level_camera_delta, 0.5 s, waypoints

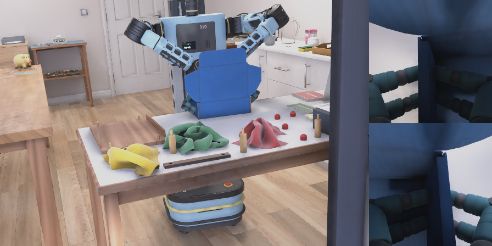R 17 481 1741, -7 78 -63, -96 -22 -16, 4, tips 18 -7 106, 19 14 107, -19 11 106, -19 -10 103. L 235 473 1786, 21 80 -56, -98 14 -17, 5, tips 19 9 107, 19 -13 107, -19 -10 106, -19 14 106. Base. Camera 491, -2 28 96, 100 7 0

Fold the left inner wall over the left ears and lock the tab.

R498506499498501501496t500506495i500486489m500489491r500506497 L499509498496498499495t500499500i500503499m500500501r500500500 B500500500
